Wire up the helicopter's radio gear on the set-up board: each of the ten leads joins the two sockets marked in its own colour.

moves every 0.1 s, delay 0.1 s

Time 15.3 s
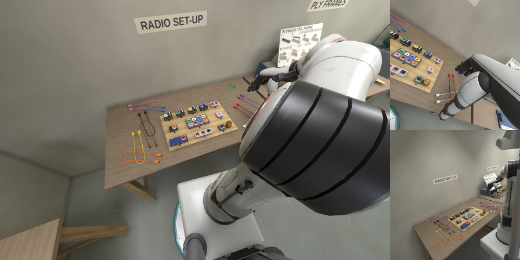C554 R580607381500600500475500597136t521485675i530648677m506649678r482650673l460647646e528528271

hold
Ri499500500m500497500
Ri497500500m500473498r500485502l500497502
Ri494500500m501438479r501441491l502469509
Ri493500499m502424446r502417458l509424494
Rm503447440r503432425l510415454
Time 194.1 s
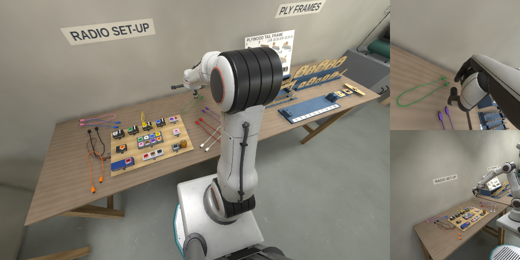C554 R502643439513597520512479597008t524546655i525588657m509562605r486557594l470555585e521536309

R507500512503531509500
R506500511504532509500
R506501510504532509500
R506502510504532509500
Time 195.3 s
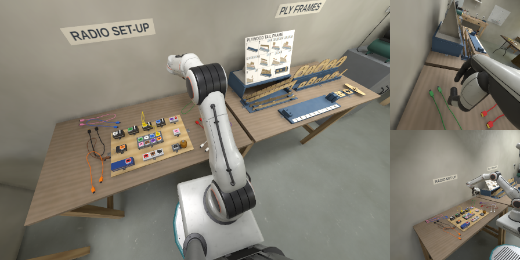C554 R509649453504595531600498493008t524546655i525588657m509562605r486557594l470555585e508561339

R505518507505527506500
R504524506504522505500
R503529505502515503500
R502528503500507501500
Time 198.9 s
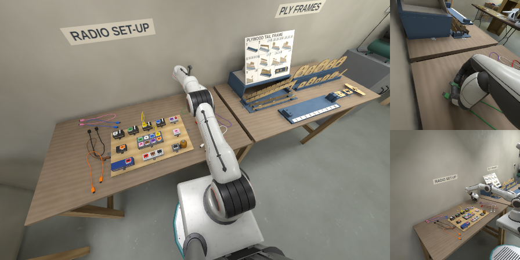C554 R512678464508594534590507458000t525551654i526582656m509562605r486557593l470555584e506593356

R500501499t500503499i500497499m500500495r500500496l501500496
R500498499m500500495r500500496l501501496
R500493499r500501497l500501497
R500487499
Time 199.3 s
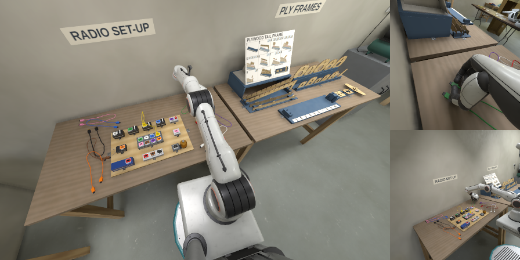C554 R512678464508594534590507458000t524552654i526582656m509562599r486557589l470556580e506593356

R500482498t500503499i500496499m500500498r500501498l500501498
R500479498m500500496r500501496l500501497
R501478499m500500496l501501497
R501479499m500500496r500501497l501501497
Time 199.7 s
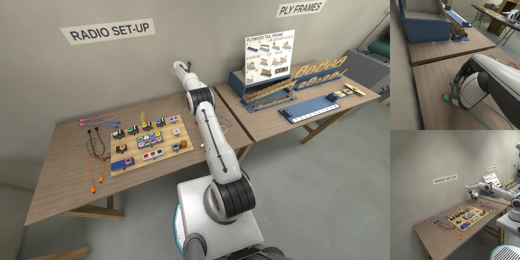C554 R512669464508594534590508458000t524551655i526581657m509562595r486559584l469558576e506589355

R501486499m500501497r500501497
hold
R501498499
hold
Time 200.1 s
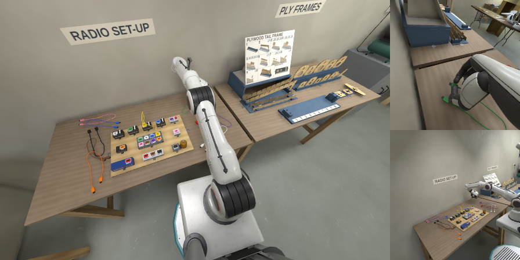C554 R512666464508594534590507458000t524551655i526581657m509563592r486559582l470559574e506588354

hold
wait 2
R500485497501499501500
R499469495503499501500
R497452494504500502500t501504498i501496498m500500499r499501499
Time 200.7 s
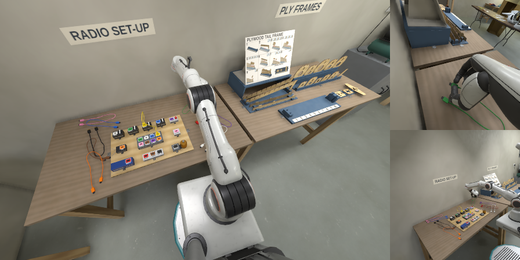C554 R512659463507593536591509459000t524551655i526581657m509563592r486559582l470559574e507582352

R496444494505500502500i501497498l500500499
R495439494506498501500i501496498m500501498
R495439493506496499500r500501499
R495439493506495498500t501505498r500501499
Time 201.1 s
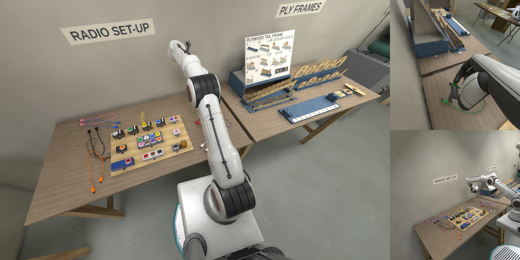C554 R509633461504589544592514463000t525551655i526581657m509564590r485560581l469559574e508566343

R496441494507494498500t501506498i501495498l500501499
R495440494508493497500t501507497i501494497m500500499r500501499
R495441493508493497500i501493497
R495441493508492497500t501508496i501492496r500500499
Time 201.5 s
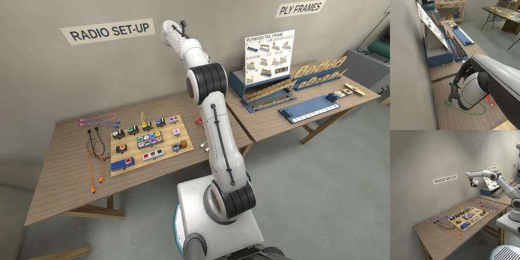C554 R507607459502584555596514474000t525552655i526581657m509564589r486561580l469560573e509553332

R496441494509492496500
R495440493510491496500
R494442492510491496500
R490442491510490495500
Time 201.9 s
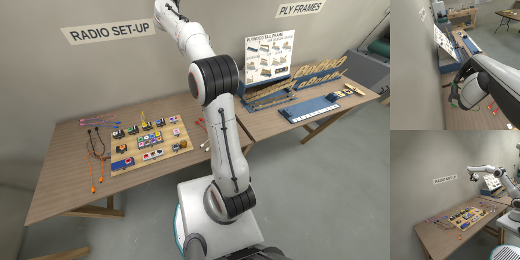C554 R505584458499576565599511488000t525552655i526581657m509564589r486561580l469560573e511545323

R482445489510488494500t501507497i501493497
R472452486509486493500i502493496
R464461482508484492500t501508496i502492496
R455472480506482491500
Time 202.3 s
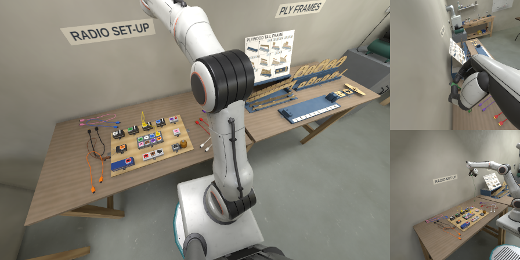C554 R494561453493567574600502508000t525552655i526581657m509564589r486561580l469560572e513538311

R450482479505481490500
R447492479504479488500
R447497478504478488500
R446498478504477488500
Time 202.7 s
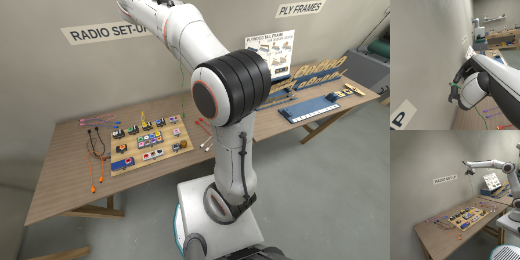C554 R468554443480564574589481541000t525552655i526581657m509564589r486561580l469560572e515532297

R446499478505477488500
R447499478506476488500
R446500478506475487500
R447499479506475487500
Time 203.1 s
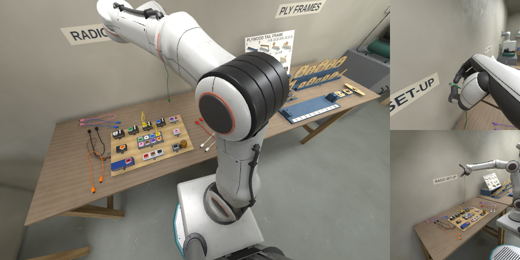C554 R443554433468563570564460566000t525552655i526581657m509564589r486561580l469560572e517530290

R446500479506474488500
R447499479507474489500
R447500479508474488500
R447501479508474488500
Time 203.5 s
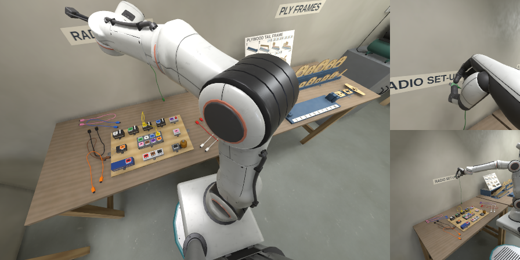C554 R421554425456564563532445577000t525552655i526581657m509564589r486561580l469560572e518530288

R447503479507473488500
R449509478507473488500
R454517478507474488500
R464530479505475486500
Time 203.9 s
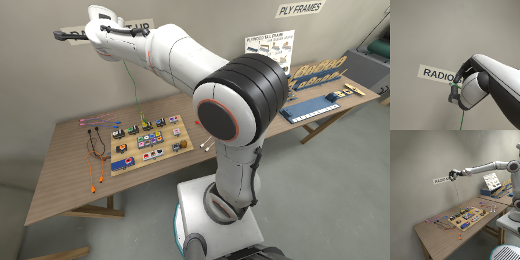C554 R397557414447567552489434574000t525552655i526581657m509564589r486561580l469560572e516531289

R475541480502476485500
R488546480501477485500
R498548478500478484500
R502548474499477485500
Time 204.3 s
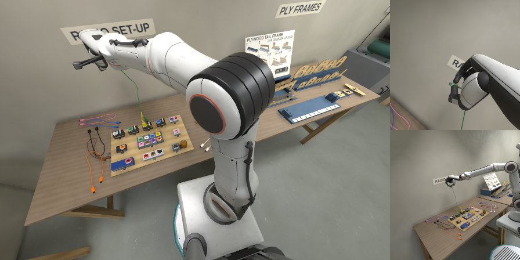C554 R387580402450580534444440558000t525552655i526581657m509564589r486561580l469560572e513532293

R503549470498477485500
R503546466498476486500
R503544462498476486500
R502541460497476487500
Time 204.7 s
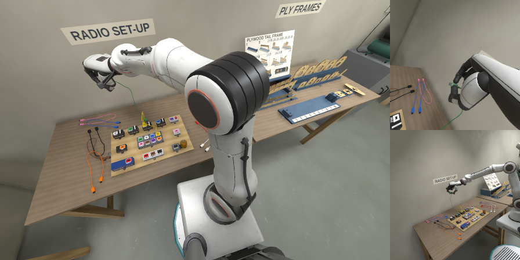C554 R387598388459589519419454537000t525552655i526581657m509564589r486561580l469560572e513532295

R502540458497476487500
R503539458496477487500
R502539458496477488500
R501540458496477488500
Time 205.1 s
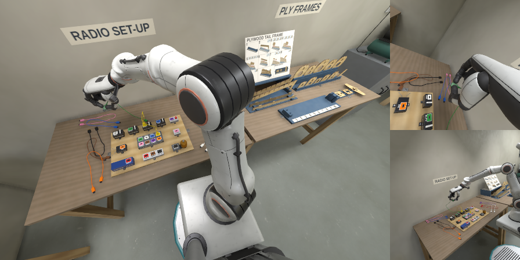C554 R389619366475597503403475502000t525552655i526581657m509564589r486561580l469560572e507535299

R501537461495479489500
R502523476496487494500
R502507493
hold
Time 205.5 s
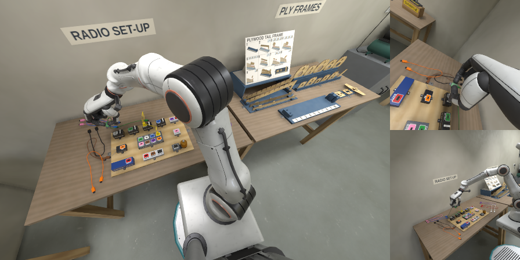C554 R390629355485599495403484483000t525552655i526581657m509564589r486561580l469560572e502538302

R501499500t501505498i500495497
R500502497499499499500t501503499i500497498
R500518483498492495500m500500501
R501536468496486492500r500500501l501499501
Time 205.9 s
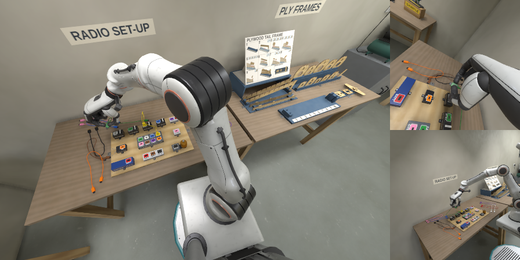C554 R389633352488599493403487478000t525551655i526581656m509564589r486561580l469560572e500539304

R500546464495487491500t500504498
R501549469494491492500t500505498i500496498
R501550480494496493500t501506497i501495497r499500499l500500499
R501548491494499494500i501494497m500500499l500501499
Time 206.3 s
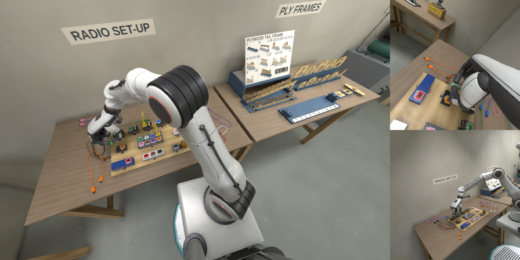C554 R390652339501599485406496465000t525551655i526581656m509564590r486561581l469559573e493544307

R501538497495500496500t501507497i501493497
R501527499497500497500t500508496r500501499
R501511500
R501502500
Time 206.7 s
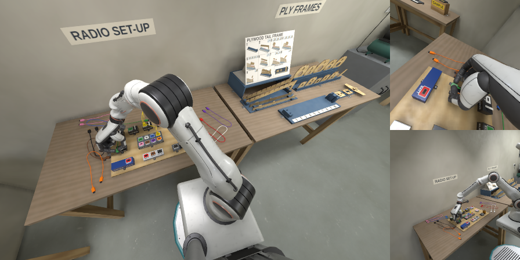C554 R390667337508597479406500465000t525551655i526581657m509564589r485561580l468560572e485552313

hold
Rt501506497i501495497
R501500499t500504498i500496498
R503505496m500500502r500499501l501499501
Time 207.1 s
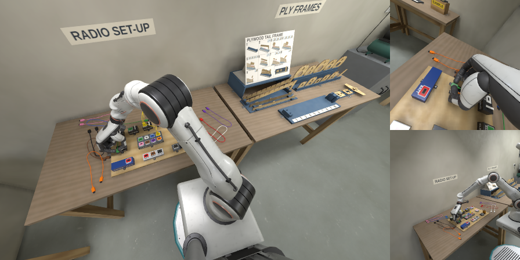C554 R390667338508597479406500465000t525551655i526581657m509564589r486561579l468560572e484552313

R504511493i500497499m500499503r500499502l501499502
R503511495r500499502
R501507498m500499502r500499502l501499502
R501505500t501503499m500500502
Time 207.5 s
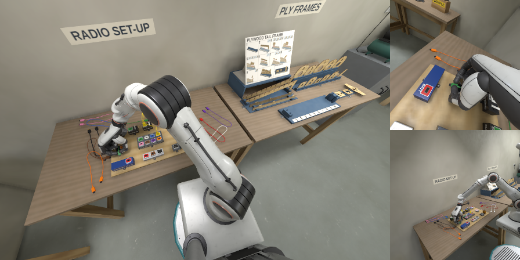C554 R391672336508597479406500465000t525552655i526581657m509563592r486560582l469558574e483553313

R501504501r500500501
R500504503t500503499r500500501l501500501
R500505503i501496498l501500500
R501505502t499504499m500500499r500501499
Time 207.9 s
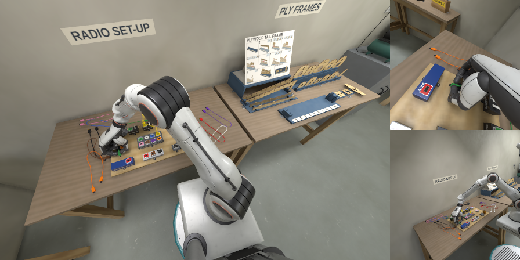C554 R391673337508597479406500465000t526551654i526581656m509563593r486559583l469558576e482554314

R501506501t499505499i501495498m500500497r500501497l500501498
R501506501m500501497l500501498
R501506500t498506498i501494497m500501497r500501497l500501498
Ri501494498
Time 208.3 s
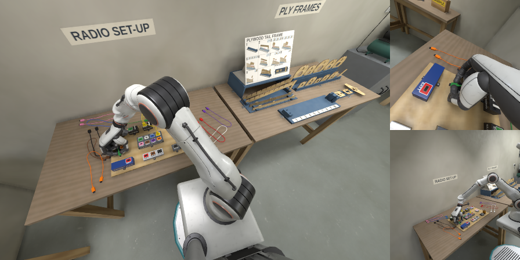C554 R390674337508598479406500465000t527551654i526581656m509564591r486560581l469559573e482554314

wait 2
R501504500t499503500i500497499
R501503500t500499500i500499500
Ri500501500
R501503501
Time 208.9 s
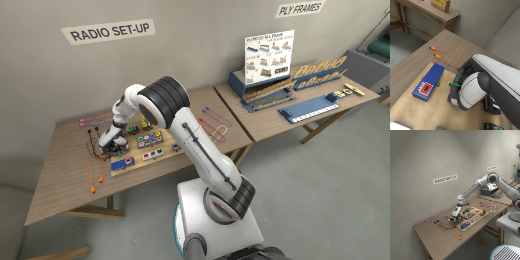C554 R390674337508598479406500465000t527551653i526581656m509564589r486561580l469559573e482554314

R501503501
R500503501
hold
hold
